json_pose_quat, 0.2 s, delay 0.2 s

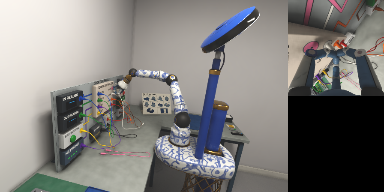R 644 -179 338, 59 -1 -81, -81 2 -59, 0, tips 0 -5 132, 8 4 135, -7 5 135. Base. Camera 137 1055 663, 19 -95 -24, -97 -22 8
{"arm": {"position": [0.644, -0.179, 0.338], "rotation": [0.220, -0.664, 0.680, -0.220], "gripper": 0.000, "thumb": [0.000, -0.005, 0.132], "index": [0.008, 0.004, 0.135], "middle": [-0.007, 0.005, 0.135]}, "base": [0.000, 0.000, 0.000]}

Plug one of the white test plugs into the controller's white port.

{"arm": {"position": [0.634, -0.178, 0.352], "rotation": [0.219, -0.664, 0.681, -0.219], "gripper": 0.024, "thumb": [0.000, -0.019, 0.134], "index": [0.018, 0.010, 0.132], "middle": [-0.019, 0.011, 0.132]}, "base": [0.001, 0.000, 0.001]}
